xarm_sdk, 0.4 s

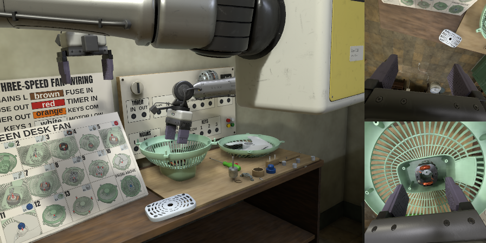R 553 -48 149, 2 24 -97, 100 -7 0, 70. L 416 306 402, 0 0 -100, 0 -100 0, 94. Base. Camera -314 591 431, 77 -60 -20, -62 -78 -6
right.set_servo_cartesian([552.7, -47.9, 149.3, 179.9, -14.1, 86.0])
right.set_gripper_position(631)
left.set_servo_cartesian([415.6, 306.0, 402.4, -180.0, 0.0, 0.1])
left.set_gripper_position(850)
base.move(0.0, 0.0, 0.0)

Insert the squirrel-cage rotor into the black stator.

right.set_servo_cartesian([519.2, -65.0, 173.3, 179.7, -10.9, 86.0])
right.set_gripper_position(559)
left.set_servo_cartesian([415.6, 305.9, 402.4, -180.0, 0.0, 0.1])
